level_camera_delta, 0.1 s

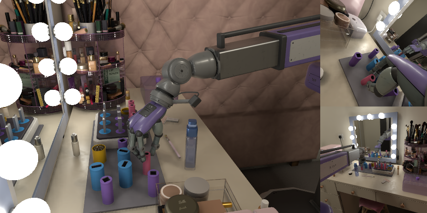R -35 379 568, 0 100 0, -78 0 -62, 18, tips 15 30 122, 23 64 123, 6 63 123, -8 32 78, -18 32 70. Camera 447, 0 40 92, 100 0 0

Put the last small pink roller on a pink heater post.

R500501500500500500492t500504500i500495499m500495500r500500500l500500500
